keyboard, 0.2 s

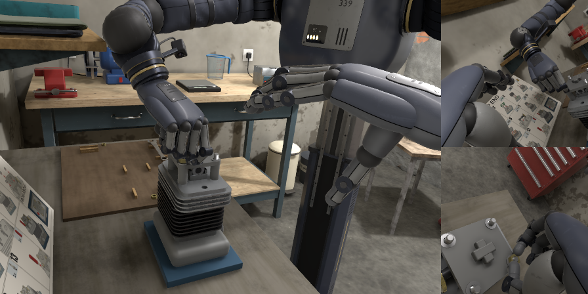R -46 230 499, 0 100 1, 83 0 -56, 1, tips 18 35 105, 18 59 108, 6 43 67, -9 40 60, -21 40 54. L 91 120 319, -51 76 40, 60 65 -47, 96, tips 15 12 123, 21 -106 124, 4 -107 125, -13 -107 121, -28 -103 103. Base. Camera 1286, 3 36 93, 100 -7 0

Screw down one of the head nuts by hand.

R> a1 w1 e18 x1 index 1 -1 -1 middle 0 0 -2 ring -1 1 -1 little 0 1 -1
